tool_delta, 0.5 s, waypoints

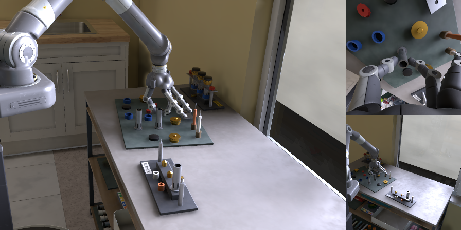R -17 668 1494, 5 100 -2, 91 -5 -41, 23, tips 0 -26 176, 30 124 157, 0 21 178, -30 124 157. Base. Camera 759, 3 42 91, 100 -6 0

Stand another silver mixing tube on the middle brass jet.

R495503475500500500482t500515495i500485511m500480492r500485512 B500500500
